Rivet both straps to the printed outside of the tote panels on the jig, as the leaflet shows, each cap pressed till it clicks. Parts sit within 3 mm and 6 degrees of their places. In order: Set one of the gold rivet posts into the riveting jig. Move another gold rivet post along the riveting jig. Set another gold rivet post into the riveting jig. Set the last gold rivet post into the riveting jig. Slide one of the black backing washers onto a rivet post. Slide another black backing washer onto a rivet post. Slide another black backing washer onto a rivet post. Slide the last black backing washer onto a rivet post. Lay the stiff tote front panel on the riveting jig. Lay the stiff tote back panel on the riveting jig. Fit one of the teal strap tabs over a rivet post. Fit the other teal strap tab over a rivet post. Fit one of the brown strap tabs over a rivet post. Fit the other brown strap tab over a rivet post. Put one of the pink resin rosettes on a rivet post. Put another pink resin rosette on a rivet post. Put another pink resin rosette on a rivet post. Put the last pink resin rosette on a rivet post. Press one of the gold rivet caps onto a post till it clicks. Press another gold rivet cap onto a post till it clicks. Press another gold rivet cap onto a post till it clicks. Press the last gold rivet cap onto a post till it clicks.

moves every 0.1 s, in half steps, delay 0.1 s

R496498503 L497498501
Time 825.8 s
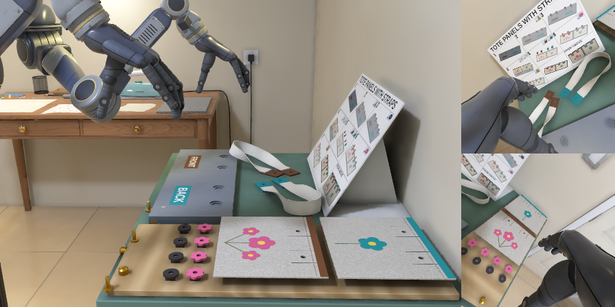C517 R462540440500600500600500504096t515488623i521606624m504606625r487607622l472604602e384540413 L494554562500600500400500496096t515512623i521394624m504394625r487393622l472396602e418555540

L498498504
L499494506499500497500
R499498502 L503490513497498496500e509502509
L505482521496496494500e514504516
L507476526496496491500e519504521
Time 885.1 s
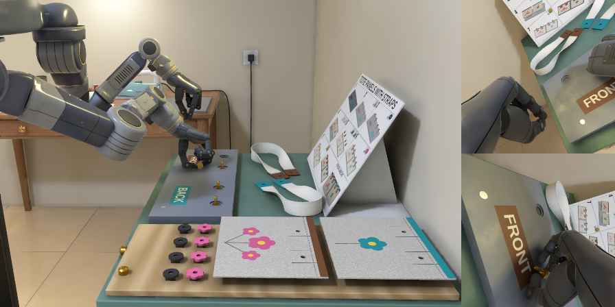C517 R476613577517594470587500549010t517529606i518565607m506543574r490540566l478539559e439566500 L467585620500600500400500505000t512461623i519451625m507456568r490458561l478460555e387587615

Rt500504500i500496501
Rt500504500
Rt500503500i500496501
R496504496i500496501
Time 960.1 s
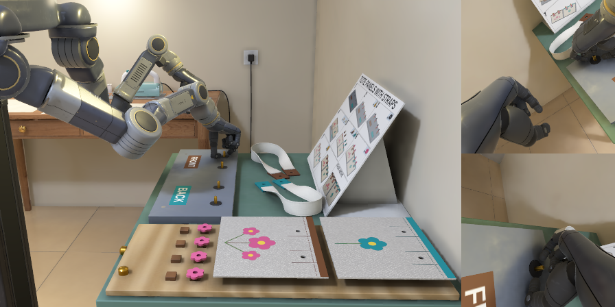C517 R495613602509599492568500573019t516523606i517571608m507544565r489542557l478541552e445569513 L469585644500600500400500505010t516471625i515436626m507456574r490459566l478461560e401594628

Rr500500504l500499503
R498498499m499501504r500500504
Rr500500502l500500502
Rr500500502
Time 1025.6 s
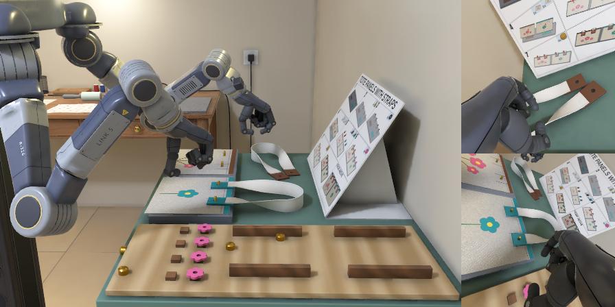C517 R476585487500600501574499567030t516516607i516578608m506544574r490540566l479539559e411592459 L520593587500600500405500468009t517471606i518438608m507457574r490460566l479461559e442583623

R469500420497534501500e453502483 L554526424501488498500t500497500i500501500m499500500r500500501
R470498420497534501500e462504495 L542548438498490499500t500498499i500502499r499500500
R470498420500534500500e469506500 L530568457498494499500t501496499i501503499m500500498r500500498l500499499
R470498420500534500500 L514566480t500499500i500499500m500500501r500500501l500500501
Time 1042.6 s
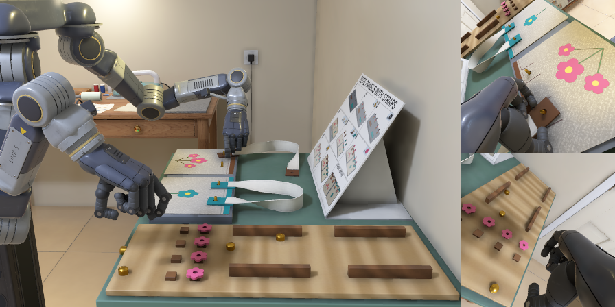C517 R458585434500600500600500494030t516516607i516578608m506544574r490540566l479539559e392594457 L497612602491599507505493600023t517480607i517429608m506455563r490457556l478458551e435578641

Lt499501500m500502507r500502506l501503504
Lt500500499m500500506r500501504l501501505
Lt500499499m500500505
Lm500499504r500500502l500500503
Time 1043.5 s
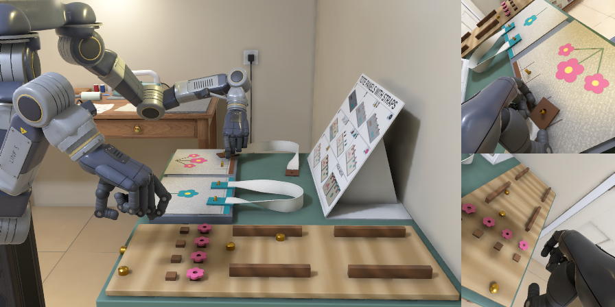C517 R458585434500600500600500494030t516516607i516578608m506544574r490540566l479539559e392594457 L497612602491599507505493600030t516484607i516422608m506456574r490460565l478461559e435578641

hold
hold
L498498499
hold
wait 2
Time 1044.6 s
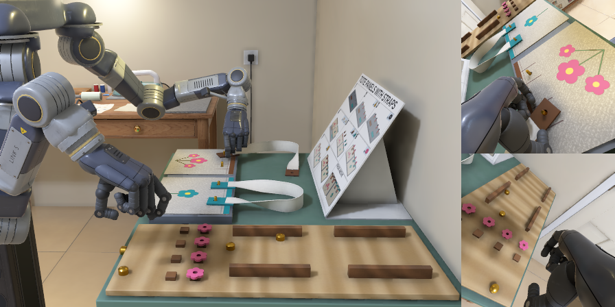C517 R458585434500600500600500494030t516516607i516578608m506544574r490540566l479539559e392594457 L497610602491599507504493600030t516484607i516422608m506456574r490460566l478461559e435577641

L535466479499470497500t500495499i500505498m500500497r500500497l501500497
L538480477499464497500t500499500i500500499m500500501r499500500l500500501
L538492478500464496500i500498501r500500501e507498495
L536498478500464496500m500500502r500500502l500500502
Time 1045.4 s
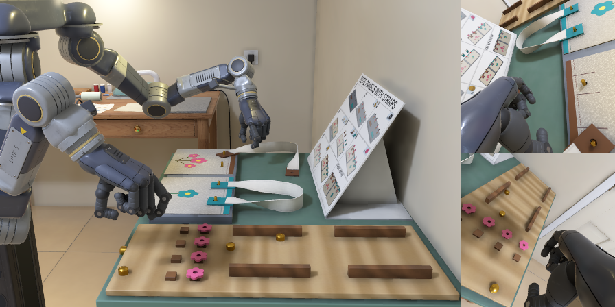C517 R458585434500600500600500494030t516516607i516578608m506544574r490540566l479539559e392594457 L513602593493600503457494590027t516482607i516423608m506456575r490460566l479461560e440576638

L537500480499464497500
L537500480500464496500
L536498478500464496500
L536498478500464496500
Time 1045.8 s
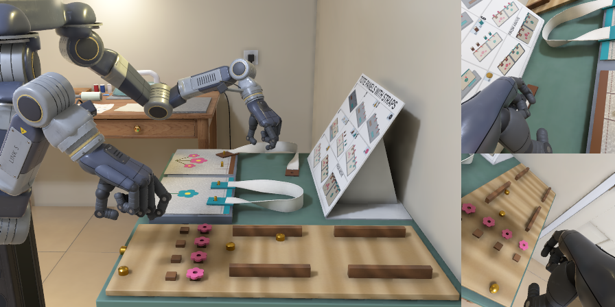C517 R458585434500600500600500494030t516516607i516578608m506544574r490540566l479539559e392594457 L522602588494600501434495575027t516482607i516423608m506456575r490460566l479461560e442576634

L536498478500464496500
L536498478500464496500e517490484
L535500479502464496500
L535500479502464496500
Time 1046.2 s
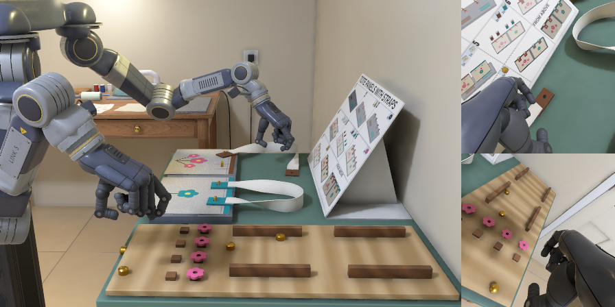C517 R458585434500600500600500494030t516516607i516578608m506544574r490540566l479539559e392594457 L531602582496600500415497553027t516482607i516423608m506456575r490460566l479461560e446575630

L536504478500466496500
L536512478500466496500
L532524480500466496500
L522536487500476496500
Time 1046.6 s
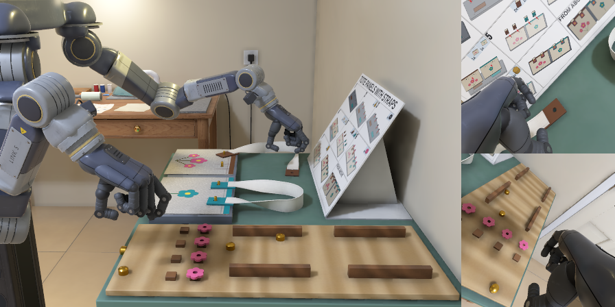C517 R458585434500600500600500494030t516516607i516578608m506544574r490540566l479539559e392594457 L539604577499600500404499528027t516482607i516423608m506456575r490460566l479461560e450573624

L509542496501490498500
L500528500
hold
hold
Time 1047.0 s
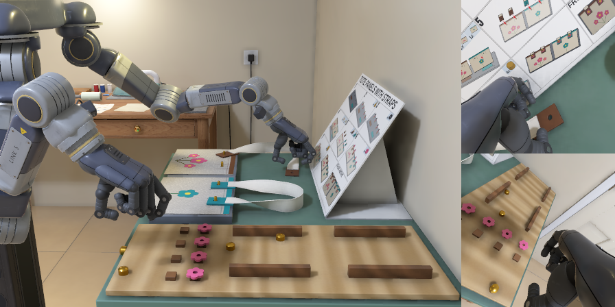C517 R458585434500600500600500494030t516516607i516578608m506544574r490540566l479539559e392594457 L543612576500600500402500518027t516482607i516423608m506456575r490460566l479461560e451575620

hold
L498512504
L498526504
L498528504
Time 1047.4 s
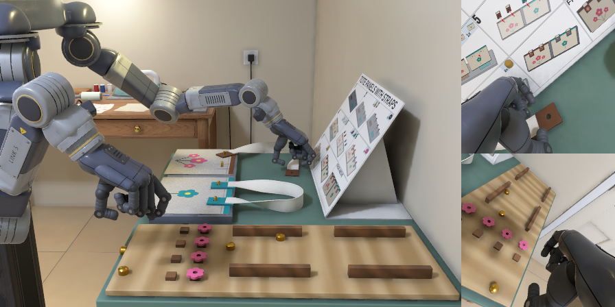C517 R458585434500600500600500494030t516516607i516578608m506544574r490540566l479539559e392594457 L543613576500600500402500518027t516482607i516423608m506456575r490460566l479461560e450575620

L497524501500498500500
L497514501
hold
hold
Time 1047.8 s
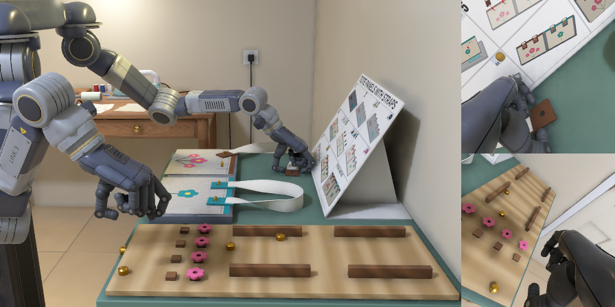C517 R458585434500600500600500494030t516516607i516578608m506544574r490540566l479539559e392594457 L542618576500600500401500517027t516482607i516423608m506456575r490460566l479461560e449577619

Lt501496500i500504500
Lt501495500i500505500
Li501505500
Li500505500
Lt499503500i500503500
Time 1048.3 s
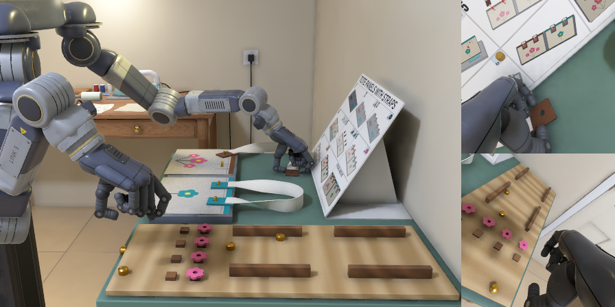C517 R458585434500600500600500494030t516516607i516578608m506544574r490540566l479539559e392594457 L542618576500600500401500517021t517478607i517428608m506456575r490460566l479461560e449577619

Lt499501499i500502499m500500499r500500499l500500499
Lt500498499i500503499m500500497r500500497l500500497
hold
Lt501496499i501504499m500500497r500500497l501500497
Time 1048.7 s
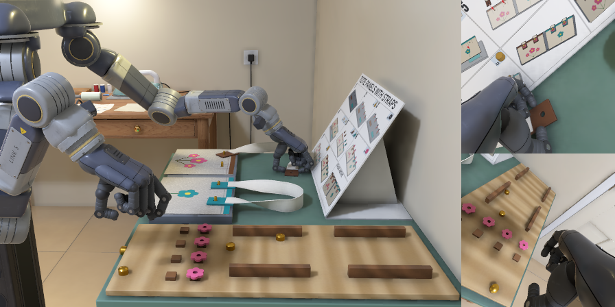C517 R458585434500600500600500494030t516516607i516578608m506544574r490540566l479539559e392594457 L542618576500600500401500517021t516479606i517430608m506456573r490460564l478461558e449577619

Li501505498m500500497r500500497
Lt500495499i501506498m500500497r500500497l501499498
L499496502m500500497r500500497l500499498
L497474501m500500497r500500497l500500498
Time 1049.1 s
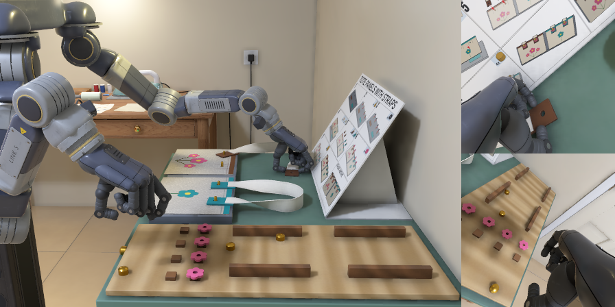C517 R458585434500600500600500494030t516516607i516578608m506544574r490540566l479539559e392594457 L542618576500600500401500517020t517478607i517430608m506456569r490460561l479460555e449577619

L496450500498504499500m500500497l500500498e512484513
L484436501498516499500m500500497r500499498l500499498
L470436503500528500500
L464456505500534500500m500499498r500499498l500499498
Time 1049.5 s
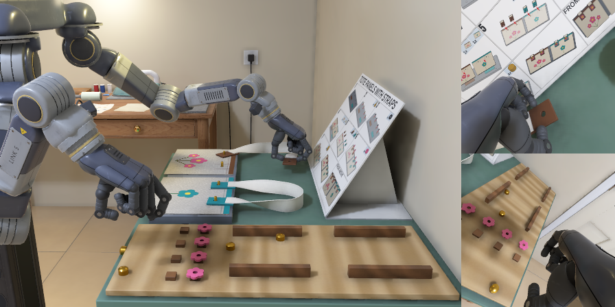C517 R458585433500600500600500494030t516516607i516578608m506544574r490540566l479539559e392594457 L540607576500600500403500525020t517478607i517430608m506456565r490459558l479459552e450575622

L462480504500536500500
L462494501499536502500
L462498501499536502500m500500499r499498499
L461500503500536500500
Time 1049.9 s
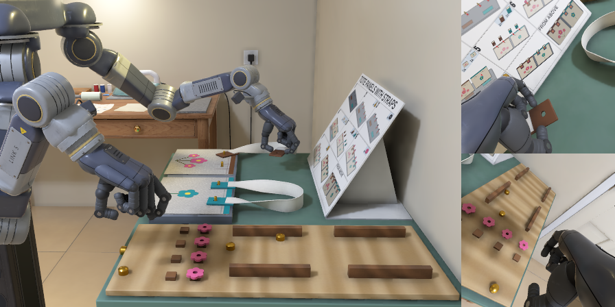C517 R458585434500600500600500494030t516516607i516578608m506544574r490540566l479539559e392594457 L532603576500600500414500551021t517478607i517430608m506455564r490459556l478458551e447576627

L461498503500536500500
L461498503500536500500
L461500503499536502500
L462500501499536502500e493496514
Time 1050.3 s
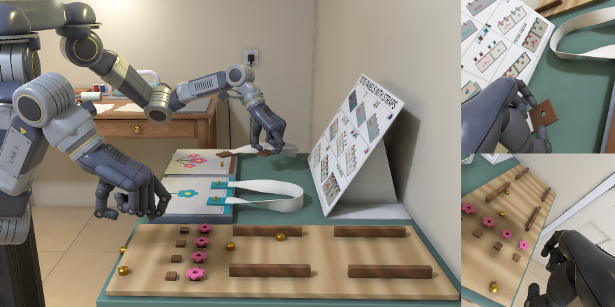C517 R458585434500600500600500494030t516516607i516578608m506544574r490540566l479539559e392594457 L523603576501600500431500573021t517478607i517430608m506455563r490457556l478458551e443578630

L462498504500536500500
L461498503500536500500
L461500503499536502500
L462500501499536502500
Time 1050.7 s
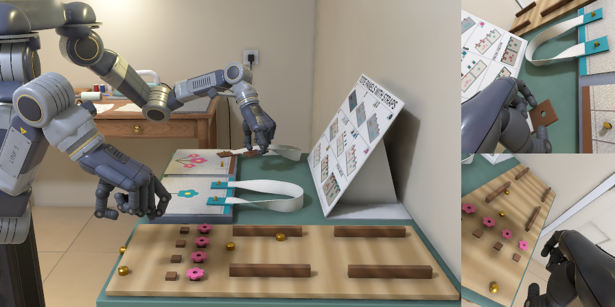C517 R458585434500600500600500494030t516516607i516578608m506544574r490540566l479539559e392594457 L515603577500600500454500589021t517478607i517430608m506455563r490457556l478458551e441578633

L462498501500536500500
L461498503500536500500
L461500503500536500500
L462502501500536500500
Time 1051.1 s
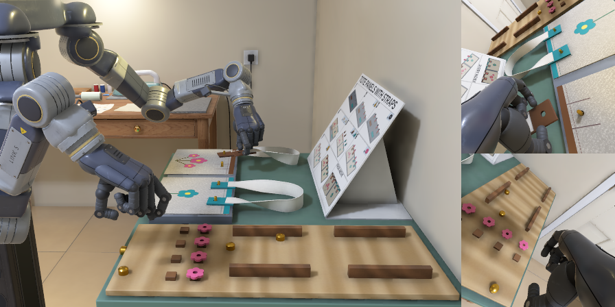C517 R458585434500600500600500494030t516516607i516578608m506544574r490540566l479539559e392594457 L507603577500600500481501598021t517478607i517430608m506455563r490457556l478458551e440578634

L463504502499534502500
L474512503501524503500
L483520503502514501500
L491514500500508500500
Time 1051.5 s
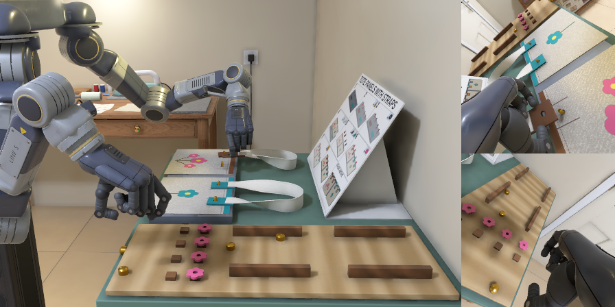C517 R458585434500600500600500494030t516516607i516578608m506544574r490540566l479539559e392594457 L500605577500600500503500600021t517478607i517430608m506455563r490457556l478458551e440578634

hold
hold
L481502502504498504500e499498506
L468506502509498509500
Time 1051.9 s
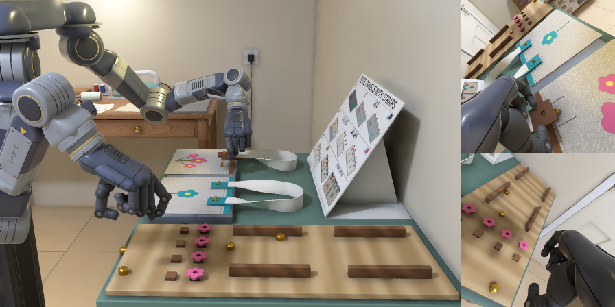C517 R458585434500600500600500494030t516516607i516578608m506544574r490540566l479539559e392594457 L499607577499600500505500600021t517478607i517430608m506455563r490457556l478458551e439579634

L477506502505498507500
L491506500
L497508501
L499512502500502500500
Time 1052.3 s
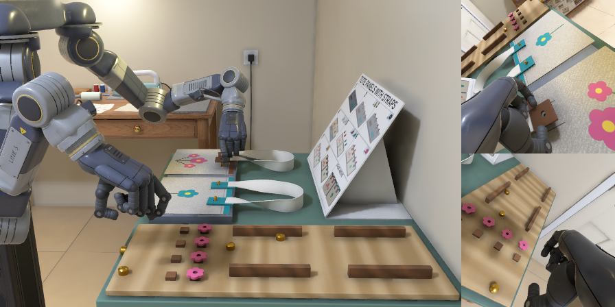C517 R458585434500600500600500494030t516516607i516578608m506544574r490540566l479539559e392594457 L495608577495600504504496600021t517478607i517430608m506455563r490457556l478458551e438579635

L498514499500514500500
L496514498500524500500
L498508499500528500500
L498504499500530500500
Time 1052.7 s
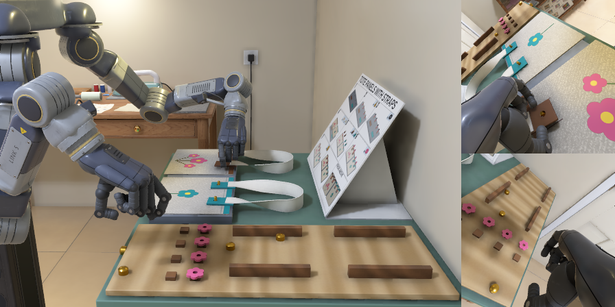C517 R458585434500600500600500494030t516516607i516578608m506544574r490540566l479539559e392594457 L495611577495600504516496599021t517478607i517430608m506455563r490457556l478458551e439579634

L496502498501528498500
L496500498500522500500
L499498502500502500500
L499498502500480500500t499495498
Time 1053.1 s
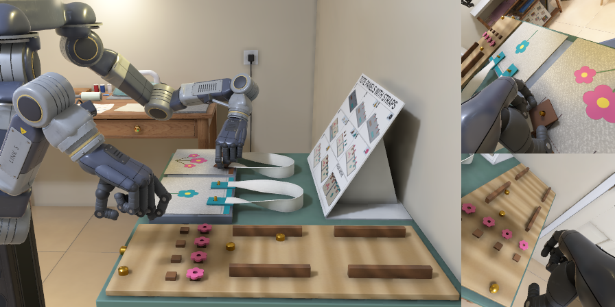C517 R458585434500600500600500494030t516516607i516578608m506544574r490540566l479539559e392594457 L495612576496600505534496594021t517478607i517430608m506455563r490457556l478458551e444576632

L498498504500470500500
L500498504500468500500e478512513
L500500504500468500500
L498502504500470500500t500496498i501504499
